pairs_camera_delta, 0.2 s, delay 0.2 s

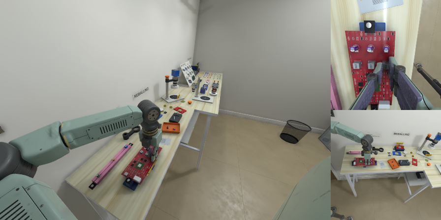R -63 215 547, -1 86 51, 91 22 -35, 12. Base. Camera 521, 0 -86 -52

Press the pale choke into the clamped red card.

position x=+0 y=+6 z=+3 rotation rx=+0.5 ry=+0.3 rz=-0.4 grip=-12
